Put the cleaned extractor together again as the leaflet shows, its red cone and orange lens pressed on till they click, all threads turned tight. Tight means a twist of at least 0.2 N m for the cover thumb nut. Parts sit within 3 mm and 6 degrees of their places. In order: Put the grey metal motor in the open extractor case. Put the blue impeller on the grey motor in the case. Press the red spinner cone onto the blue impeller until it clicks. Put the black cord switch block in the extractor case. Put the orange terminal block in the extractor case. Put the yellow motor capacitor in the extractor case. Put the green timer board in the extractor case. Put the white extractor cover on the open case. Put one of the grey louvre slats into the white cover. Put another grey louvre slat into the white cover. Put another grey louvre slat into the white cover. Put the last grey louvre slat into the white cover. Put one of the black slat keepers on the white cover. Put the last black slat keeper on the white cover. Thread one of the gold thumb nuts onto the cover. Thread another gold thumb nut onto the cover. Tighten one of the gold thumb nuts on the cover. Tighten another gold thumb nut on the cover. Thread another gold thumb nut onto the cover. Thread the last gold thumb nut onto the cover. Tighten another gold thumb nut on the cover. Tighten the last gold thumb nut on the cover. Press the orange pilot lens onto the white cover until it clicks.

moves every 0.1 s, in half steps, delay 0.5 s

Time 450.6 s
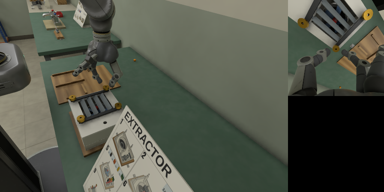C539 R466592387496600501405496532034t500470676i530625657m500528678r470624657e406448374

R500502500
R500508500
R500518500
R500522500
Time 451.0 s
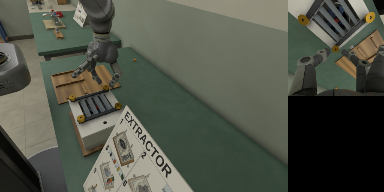C539 R466593387496600501404496528034t500470676i530625657m500528678r470624657e406448374

R500520500
R500512500
hold
hold
hold
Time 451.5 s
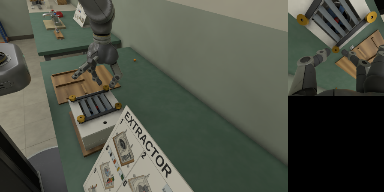C539 R466594387496600501404496528034t500470676i530625657m500528678r470624657e408449374

Rt500505500m500496500
hold
Rt500506500m500496500
Rt500505500m500496500
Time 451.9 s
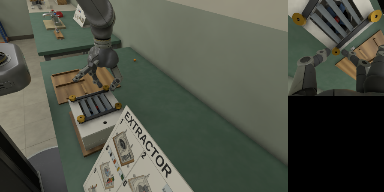C539 R466598387496600501404496528034t500470676i530625657m500528678r470624657e410450375

Rt500501500m500496500
Rm500495500
Rt500506498i500499501m500493498r500499501
Rt500511496i500495504m500487495r500493506
Rt500515495i500492507m500482493
Rt500513495i500492506m500483493r500492506
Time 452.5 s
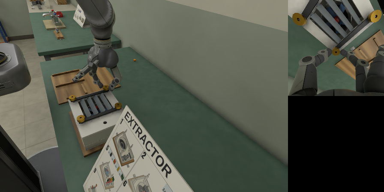C539 R466598387496600501404496528025t500475676i530625657m500523678r470624657e410450375

R500500500500524500500t500514495i500492506m500482493r500492506
R500500500500568500500i500492506m500483493r500492506
R500498500500598500500t500513496i500492505r500492505
R498498500500606500500i500492505r500492505
R498500500500606500500i500492505r500492505e490498519
R498500500500608500500i500492505r500492505
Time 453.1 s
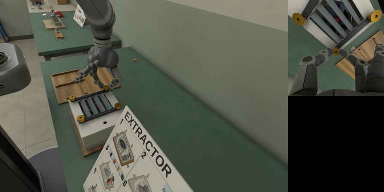C539 R466598387496600501404496528021t500477676i530618662m500521678r470618663e410450375

R498498500500606500500i500492505r500492505
R498498500500604500500
R500500500500602500500i500497501m500483494r500497501
R500498502500600500500t500512496
